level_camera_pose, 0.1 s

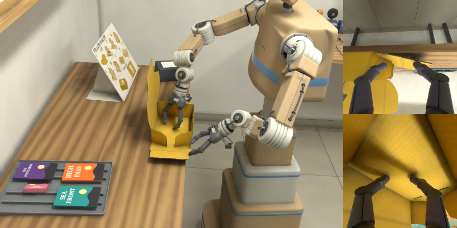R 26 1028 1738, -25 95 -21, 66 0 -75, 46, tips 0 -32 147, 0 31 147. L 117 1006 1525, -75 65 11, -11 5 -99, 60, tips 0 39 146, 0 -38 147. Base. Camera 1048, 2 49 87, 100 -3 0
R507757684475595479566500425046t500500500i500500500 L529751631425565511489505401060t500500500i500500500 B500500500

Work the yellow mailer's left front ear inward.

R508760685477595480566500425062t500496500i500511502 L528749633431567526475512404060
